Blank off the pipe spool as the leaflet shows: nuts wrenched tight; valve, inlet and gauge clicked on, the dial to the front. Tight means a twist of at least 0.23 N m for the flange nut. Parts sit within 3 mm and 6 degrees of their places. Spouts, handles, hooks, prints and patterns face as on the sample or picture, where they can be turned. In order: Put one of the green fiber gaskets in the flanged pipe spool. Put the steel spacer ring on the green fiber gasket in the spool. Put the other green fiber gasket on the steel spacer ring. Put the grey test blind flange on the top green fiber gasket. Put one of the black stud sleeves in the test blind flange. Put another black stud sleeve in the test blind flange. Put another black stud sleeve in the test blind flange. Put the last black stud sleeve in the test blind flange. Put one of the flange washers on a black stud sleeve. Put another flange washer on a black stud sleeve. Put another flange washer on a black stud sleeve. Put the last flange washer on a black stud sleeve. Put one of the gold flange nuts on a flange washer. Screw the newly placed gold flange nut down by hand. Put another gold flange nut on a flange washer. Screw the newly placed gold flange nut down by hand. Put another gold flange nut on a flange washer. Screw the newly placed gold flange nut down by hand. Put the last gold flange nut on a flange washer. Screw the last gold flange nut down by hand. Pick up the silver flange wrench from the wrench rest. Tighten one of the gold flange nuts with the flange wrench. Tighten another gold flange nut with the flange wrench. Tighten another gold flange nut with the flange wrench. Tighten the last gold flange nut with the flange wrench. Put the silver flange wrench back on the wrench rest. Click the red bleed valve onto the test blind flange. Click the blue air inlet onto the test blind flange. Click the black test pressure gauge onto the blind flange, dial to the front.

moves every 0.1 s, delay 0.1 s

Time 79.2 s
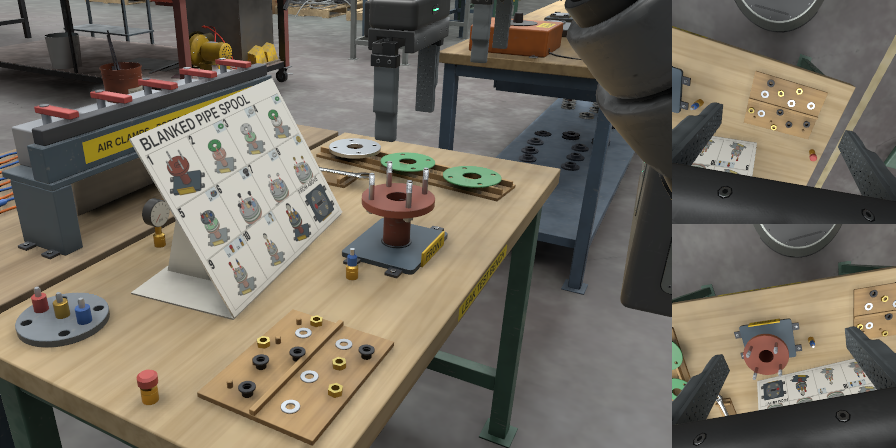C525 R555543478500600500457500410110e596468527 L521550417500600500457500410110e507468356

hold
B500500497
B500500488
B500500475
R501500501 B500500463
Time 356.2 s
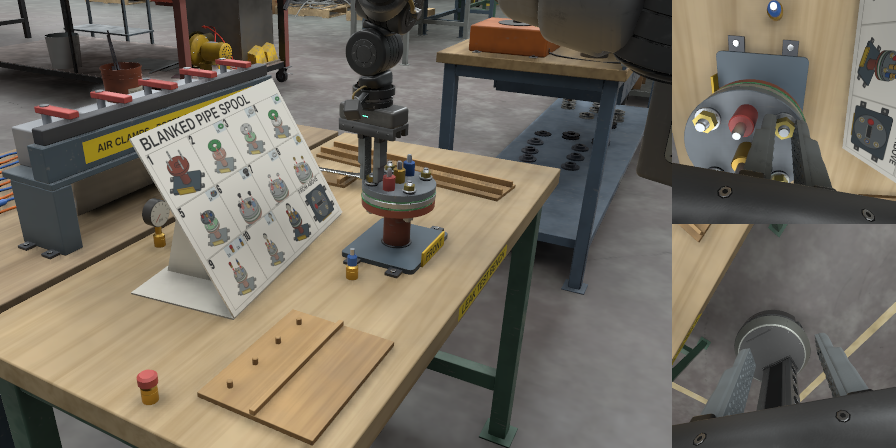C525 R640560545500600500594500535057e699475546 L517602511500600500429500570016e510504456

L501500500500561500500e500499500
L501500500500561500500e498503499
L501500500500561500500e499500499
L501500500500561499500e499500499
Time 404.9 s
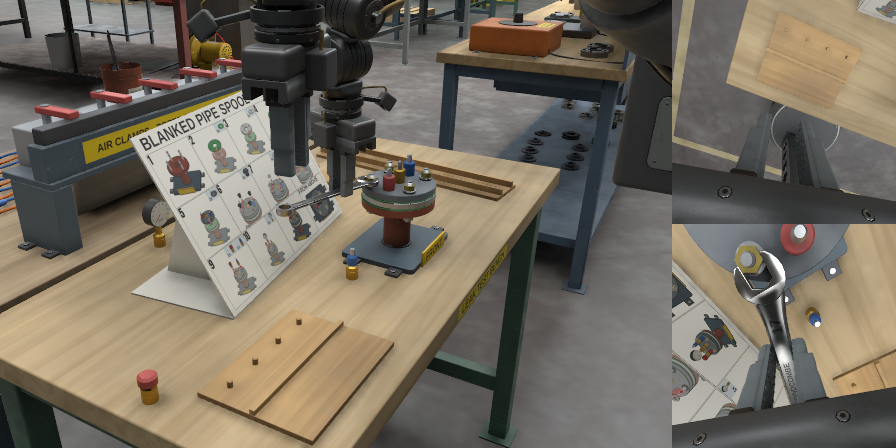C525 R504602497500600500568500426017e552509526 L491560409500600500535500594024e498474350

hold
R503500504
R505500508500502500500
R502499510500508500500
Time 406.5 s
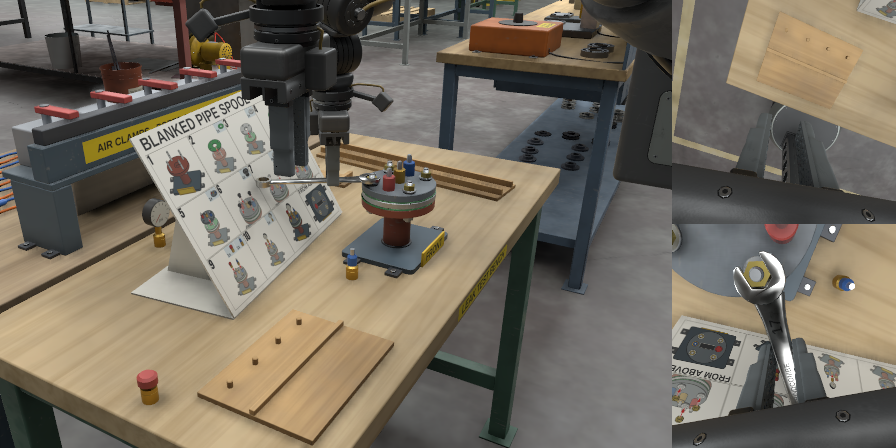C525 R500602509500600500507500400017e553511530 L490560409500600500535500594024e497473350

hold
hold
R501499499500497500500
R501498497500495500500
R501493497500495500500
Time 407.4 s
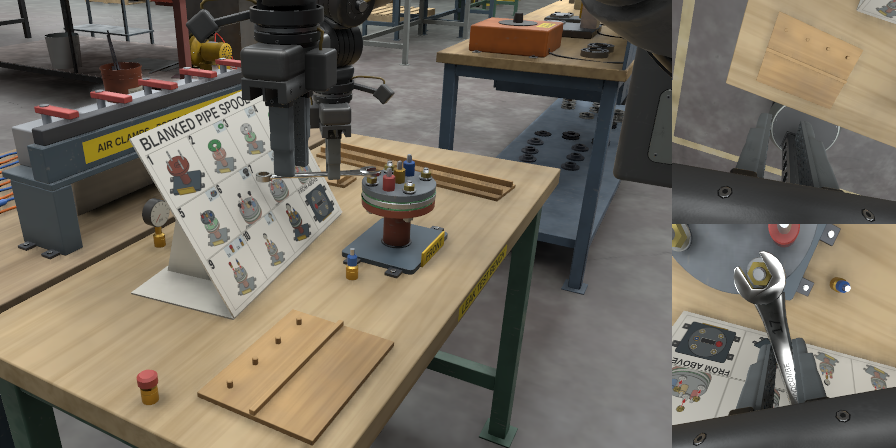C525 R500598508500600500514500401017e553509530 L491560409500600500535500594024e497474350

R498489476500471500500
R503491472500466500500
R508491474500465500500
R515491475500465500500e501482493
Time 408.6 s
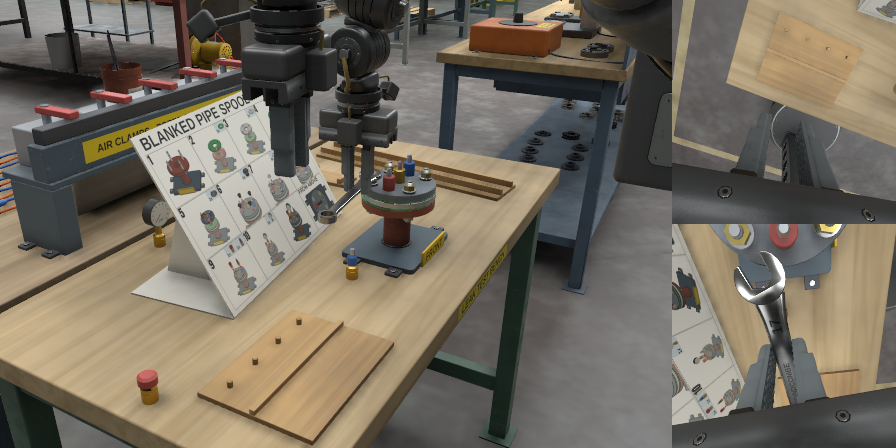C525 R510599487501600500592499461017e551501522 L491560409500600500535500594024e497474350

R503505509
R503499513
R503499514
R501499510
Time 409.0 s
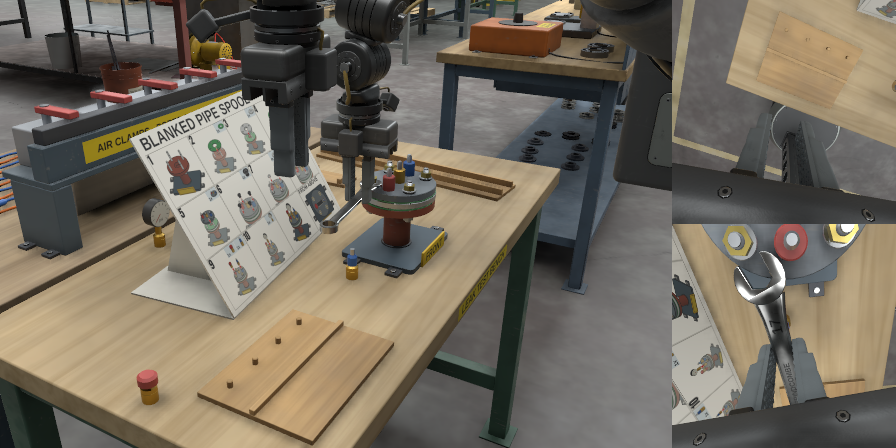C525 R511603490500600500592500461017e552504525 L491560409500600500535500594024e497474350

R501500505
hold
hold
hold
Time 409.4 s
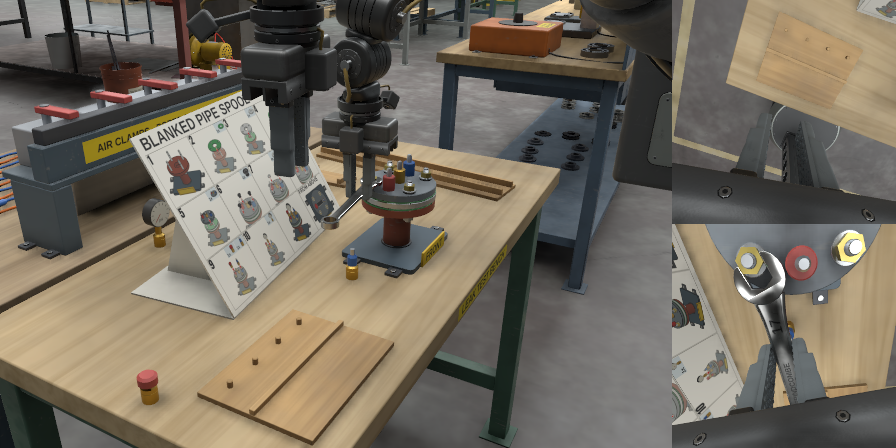C525 R511603493500600500592500461017e553504527 L491560409500600500535500594024e497474350

hold
R501499505
R501499509500501500500
R498499510500507500500
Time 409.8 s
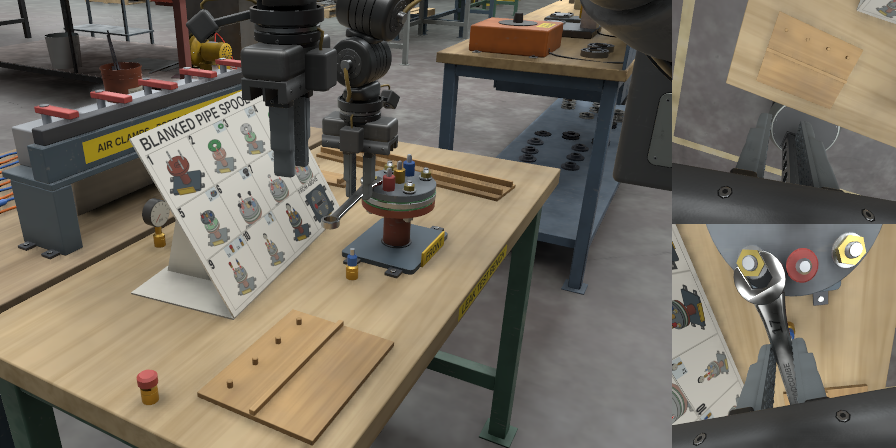C525 R511602494500600500592500460017e553503527 L491560409500600500535500594024e497474350

R494499507500514500500
R491500505500518500500
R491500506500519500500
R491500506500519500500
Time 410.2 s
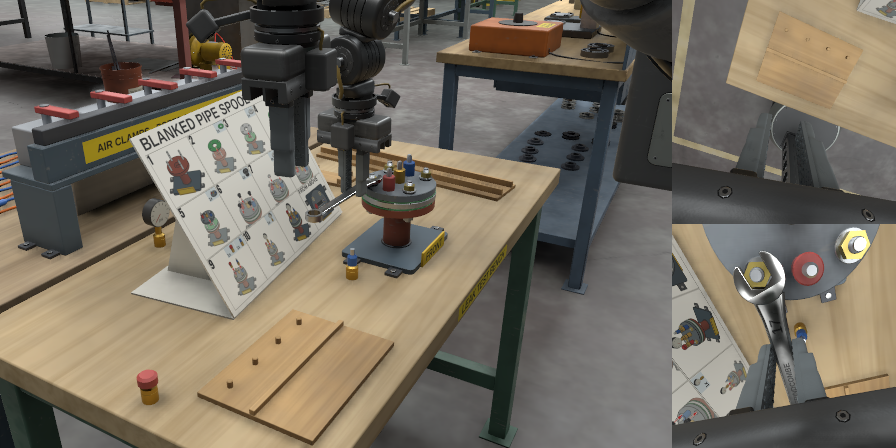C525 R508602497501600500583499444017e553505528 L491560409500600500535500594024e497474350

R491500507500519500500e499502498
R492500508500520500500
R492500508500519501500
R495500506500513501500
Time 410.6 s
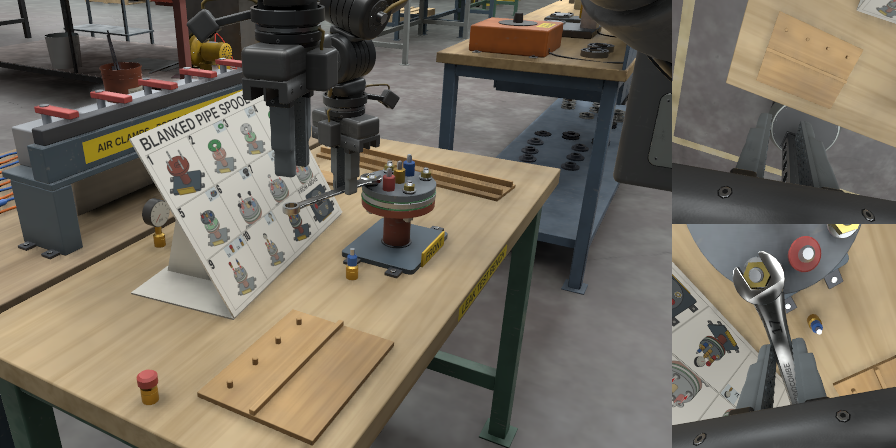C525 R505602499501600500566499425018e552506527 L491560409500600500535500594024e497474350

hold
hold
hold
R501500500500498500500
R501500498500496500500
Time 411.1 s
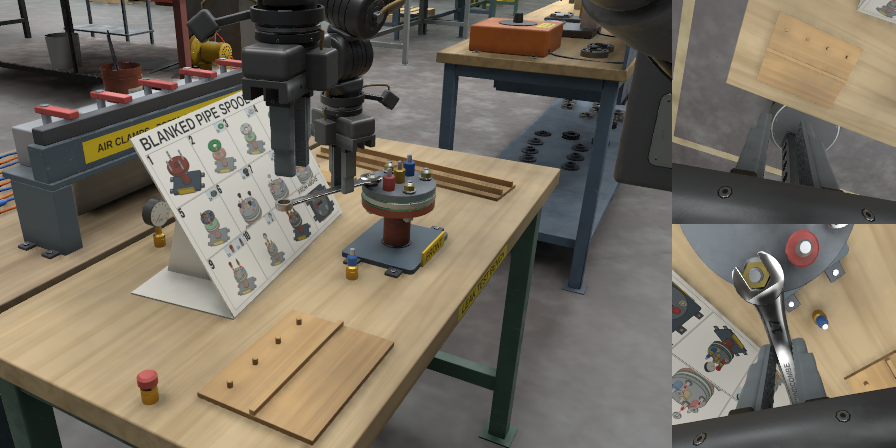C525 R504602500501600500561499421018e553507528 L491560409500600500535500594024e497474350

R498500493500496500500
R495499489500497500500
R492496486
R491492486
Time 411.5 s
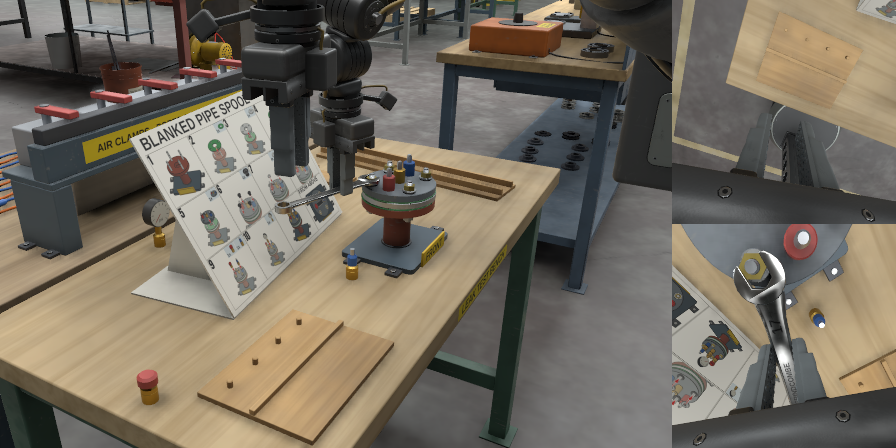C525 R503602498501600500564499423017e552508525 L491560409500600500535500594024e497474350

R493482490
R497474496
R500472500
R501477501
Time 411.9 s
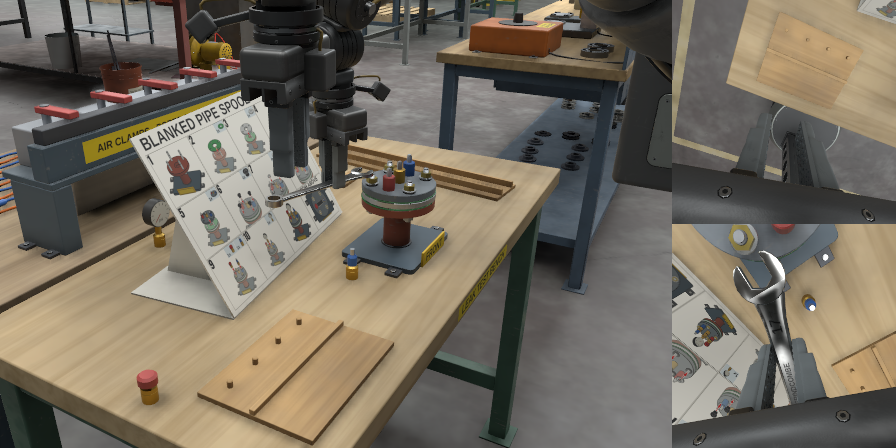C525 R501596493501600500565500424017e551504521 L490560409500600500535500594024e497474350

R501487500
R500495500
R500499500
hold
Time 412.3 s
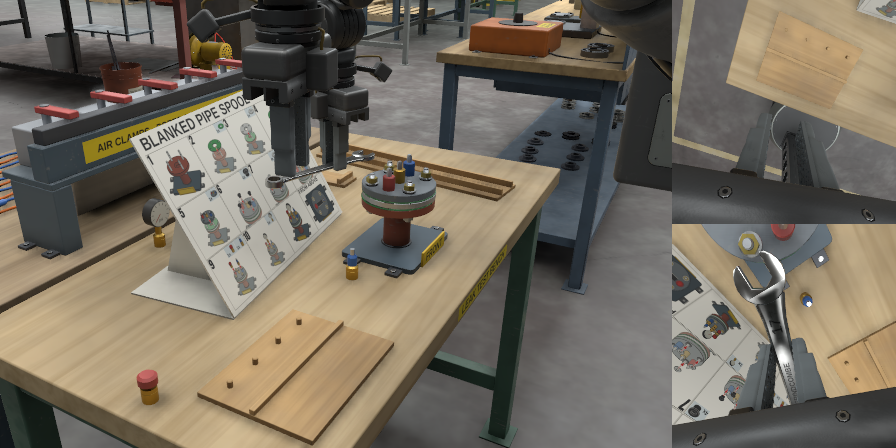C525 R501590494501600500564499424017e551500521 L491560409500600500535500594024e497474350

hold
R505494504
R511488509
R523487518e515485529
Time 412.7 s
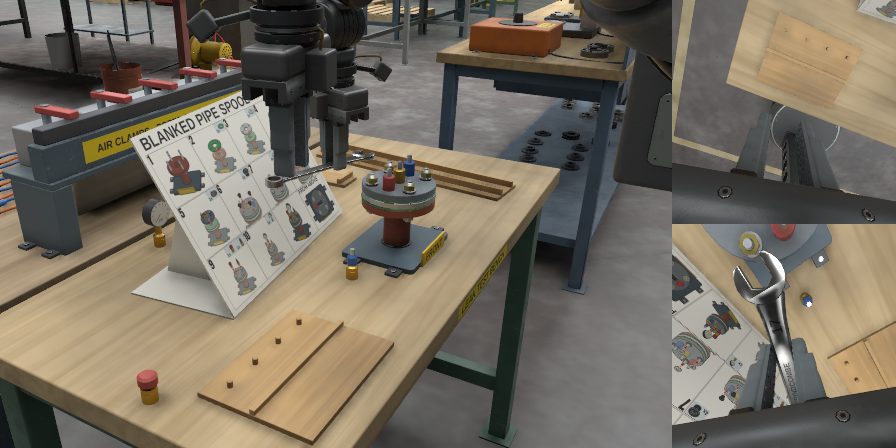C525 R501589494501600500565499424017e552500522 L491560409500600500535500594024e497474350

R534491527e522485541
R540492532
R543492533
R543492533
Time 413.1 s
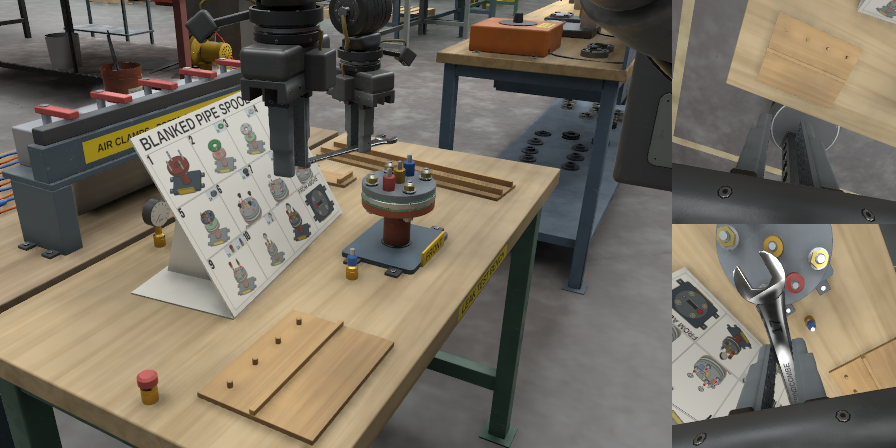C525 R513585504500600500565500424017e560494537 L491560409500600500535500594024e497474350

R541492532
R539492530
R535494527e531492529
R524500519
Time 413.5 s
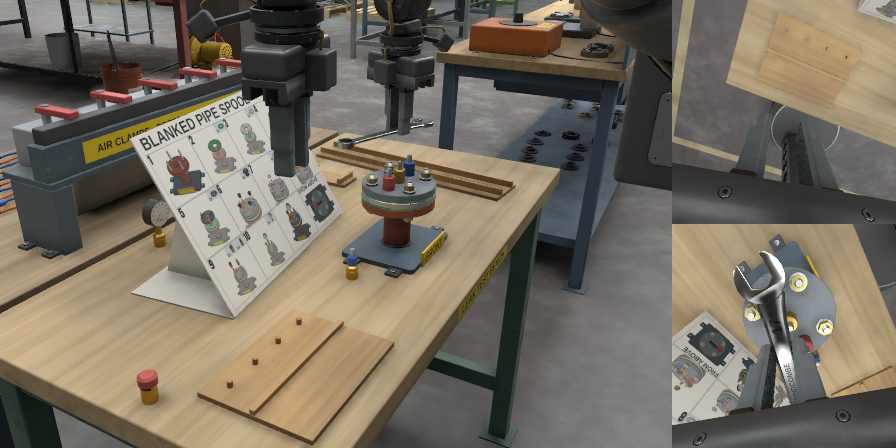C525 R530582517500600500565500424017e573491555 L491560409500600500535500594024e497474350

R513505510
R504506502
hold
R499500499
